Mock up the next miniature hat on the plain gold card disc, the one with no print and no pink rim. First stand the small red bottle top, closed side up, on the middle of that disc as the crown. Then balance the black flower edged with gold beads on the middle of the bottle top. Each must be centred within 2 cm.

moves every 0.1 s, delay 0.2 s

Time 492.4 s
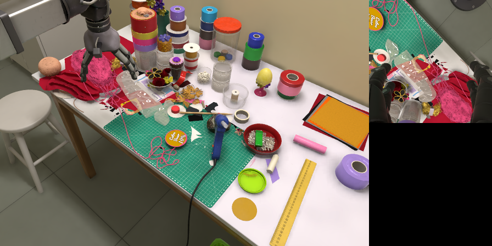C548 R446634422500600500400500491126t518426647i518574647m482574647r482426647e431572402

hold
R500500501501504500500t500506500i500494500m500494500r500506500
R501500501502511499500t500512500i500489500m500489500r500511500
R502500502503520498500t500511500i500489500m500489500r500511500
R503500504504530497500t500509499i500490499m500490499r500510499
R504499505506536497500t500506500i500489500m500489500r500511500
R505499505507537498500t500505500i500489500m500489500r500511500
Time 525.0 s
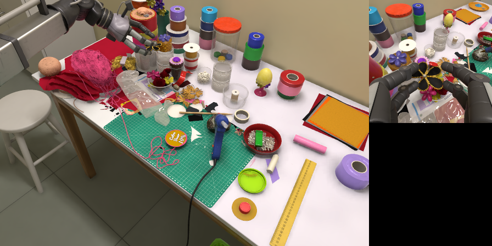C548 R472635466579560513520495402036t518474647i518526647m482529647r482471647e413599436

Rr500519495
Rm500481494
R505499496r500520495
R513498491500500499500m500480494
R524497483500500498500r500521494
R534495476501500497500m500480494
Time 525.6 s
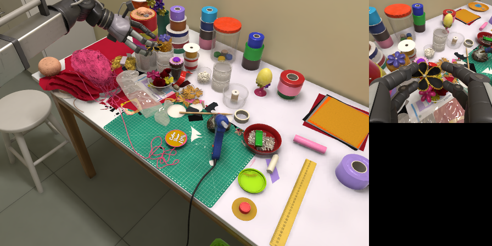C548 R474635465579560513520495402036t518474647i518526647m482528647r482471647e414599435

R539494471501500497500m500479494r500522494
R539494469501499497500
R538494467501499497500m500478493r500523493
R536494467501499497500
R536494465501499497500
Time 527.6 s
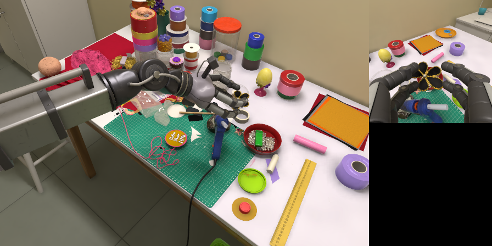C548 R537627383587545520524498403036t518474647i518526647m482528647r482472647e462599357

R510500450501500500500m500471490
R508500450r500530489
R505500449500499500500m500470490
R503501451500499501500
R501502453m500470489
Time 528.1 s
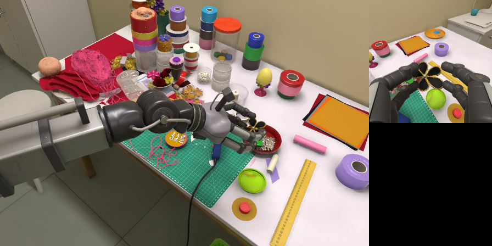C548 R542626357586545522525499403036t518474647i518526647m482528647r482472647e465599334

R499502458500500501500m500469489r500531489
R498501468r500531488
R499501477500500501500
R499501487m500468489r500532488
Rm500468488
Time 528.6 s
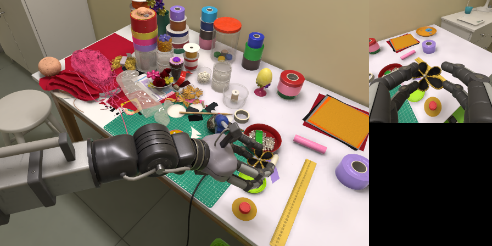C548 R541627338586546523526500404036t518474647i518526647m482528647r482472647e464599318

Rm500467488
hold
Rr500533487
R500502500m500466487
R500507500e500507500
R500514500r500534487e500514500
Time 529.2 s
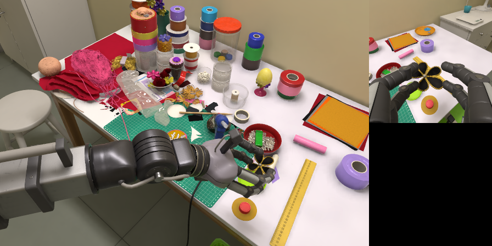C548 R541628336585547523526500404036t518474647i518526647m482528647r482472647e464599315

R500520500e501519500
R500525500m500465486r500534486e502522500
R500529500e502523500
R500528500r500535486e502523500
R500527500m500464486e501523500
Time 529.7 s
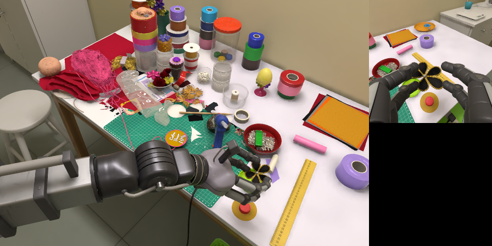C548 R541637336585547523526500404036t518474647i518526647m482528647r482472647e464606316

R500525500e501523500
R500526500m500464485r500536485e501523500
R500524500m500463485e501522500
R500525500e501522500
R500526500e501522500
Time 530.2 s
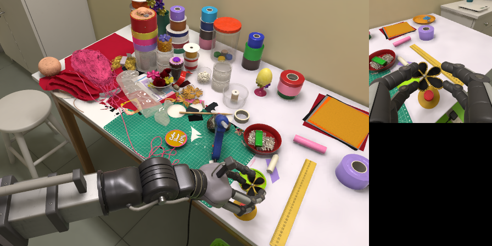C548 R541650336585548523526500404036t518474647i518526647m482528647r482472647e465619316

R500526500r500537485e501523500
R500525500m500462484r500537484e501523500
R500523500e500522499
R500519500e499522499
R500513500r500538484e499516499
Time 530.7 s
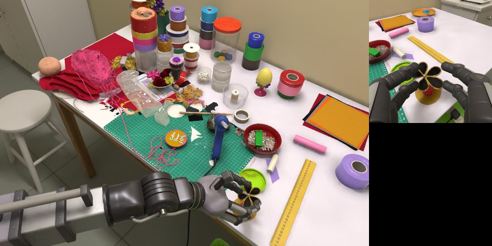C548 R541662336585548523526500404036t518474647i518526647m482528647r482472647e465631316

R500506500e500507499
hold
hold
R501503500500500502500
R501507500499500504500m500462483r500538483
R501510500498500505500
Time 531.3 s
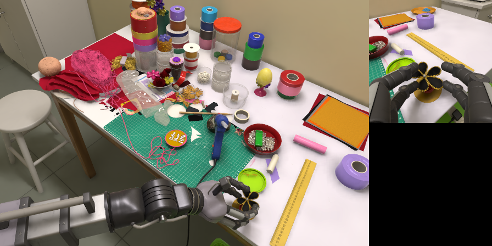C548 R541667336585547523526500404036t518474647i518526647m482528647r482472647e464638315

R501511501498500506500
R501511501499500506500
R501509500499500505500
R501507500499500504500
R500505500499500503500
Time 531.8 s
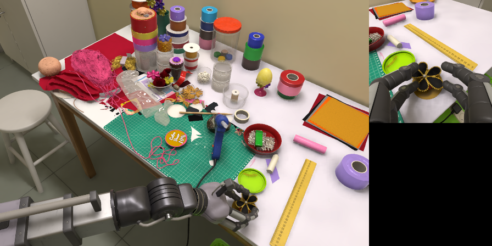C548 R541672336581555522526500404036t518474647i518526647m482528647r482472647e468638316

hold
Rt500497500i500503500m500464485r500535485
Rt500492500i500509500m500470487r500530487
Rt500489500i500512500m500475489r500525489
Rm500476490r500523490
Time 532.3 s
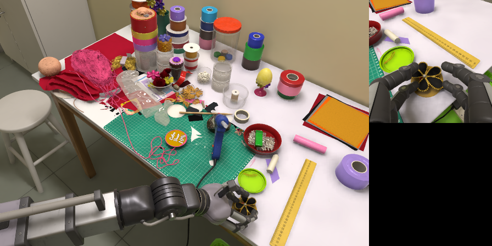C548 R542674336578558521526500404037t518473647i518526647m482528647r482472647e469638317

Rm500478491r500522491
Rm500479492r500520492
Rm500481493r500519494
Rm500483494r500517495
Rm500485495r500515496
Rm500486496r500514496
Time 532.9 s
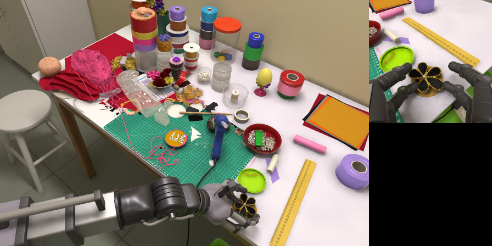C548 R542674336578558521526500404060t518462647i518538647m482529645r482472645e469638317

Rm500488497r500512497
Rm500489498r500510498
Rm500491498r500508498
Rm500492499r500507499
Rm500494499r500505499
Rm500496500r500504500
Rm500497500r500502500
Rm500499500r500501500
Rm500500501r500499500
Rm500502501r500498501
Rm500503500r500497501
